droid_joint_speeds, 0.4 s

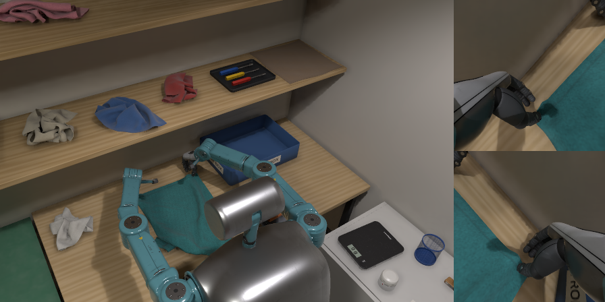R joints 98 12 -90 37 76 -51 21, 762 -156 23, -1 0 -100, 99 14 0, 25, tips 15 27 124, 21 66 126, 4 67 125. L joints 98 5 -90 32 74 -51 23, 763 112 23, 0 0 -100, -99 15 0, 24, tips 15 -28 124, 21 -67 125, 4 -66 125. Torso joints 208. Base. Camera -444 472 1311, 63 -43 -65, -53 -84 4

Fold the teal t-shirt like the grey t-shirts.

[0.09, 0.14, -0.01, 0.27, 0.04, -0.08, -0.01, 0.74, 0.000, 0.000, 0.000, 0.000, 0.000, 0.000, 0.000, 0.000, 0.000, 0.07, 0.18, 0.02, 0.32, 0.00, -0.09, 0.01, 0.75, 0.000, 0.000, 0.000, 0.000, 0.000, 0.000, 0.000, 0.000, 0.000, 0.001, 0.000, 0.000, 0.000]
